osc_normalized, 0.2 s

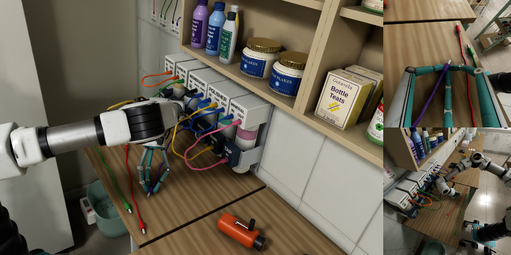R 492 -206 9, -38 -50 -78, -70 70 -10, 11, tips 0 -18 200, 10 6 199, -2 5 195. Base. Camera 126 -899 780, 51 67 -54, 82 -57 8

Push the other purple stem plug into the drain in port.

[0.000, 0.000, -0.003, 0.000, 0.000, 0.000, 1.00, 0.000, 0.029, -0.009, -0.038, -0.021, -0.015, 0.035, -0.021, -0.013, 0.000, 0.000, 0.000]
